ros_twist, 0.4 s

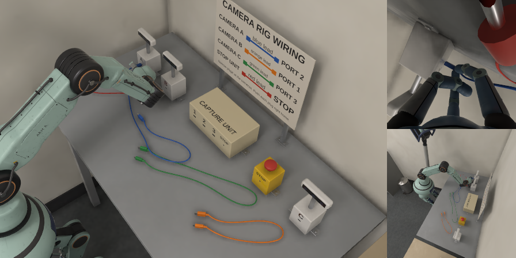R 596 307 898, 31 89 -34, -95 32 -2, 23, tips 0 29 103, 5 14 146, -6 14 146. Base. Camera 54 -809 2010, 37 51 -77, 81 -59 0

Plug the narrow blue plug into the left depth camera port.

twist: {linear: {x: 0.004, y: -0.001, z: 0.000}, angular: {x: 0.00, y: 0.00, z: 0.00}}
gripper: {position: 0.024}
thumb: {thumb_x: 0.000, thumb_y: 0.000, thumb_z: 0.000}
index: {index_x: 0.000, index_y: 0.000, index_z: 0.000}
middle: {middle_x: 0.000, middle_y: 0.000, middle_z: 0.000}
cmd_vel: {linear: {x: 0.000, y: 0.000}, angular: {z: 0.000}}
